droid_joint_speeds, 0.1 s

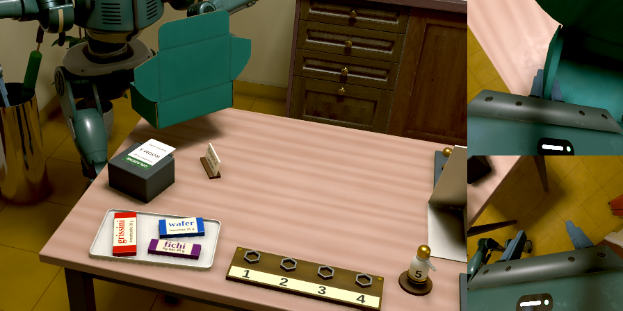R joints 133 82 -116 89 -81 89 -7, 451 -502 180, 30 9 -95, 25 -97 -1, 80. L joints 106 29 -100 105 -103 80 82, 513 85 117, 44 3 -90, 7 -100 0, 9. Torso joints 278. Base. Camera 1875 -710 977, -70 44 -56, 51 86 4

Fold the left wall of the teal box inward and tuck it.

[0.00, 0.01, 0.00, 0.00, 0.00, 0.00, -0.01, 0.28, 0.00, 0.00, 0.00, 0.00, 0.00, 0.01, 0.01, 1.00, 0.000, 0.024, -0.155, 0.41]
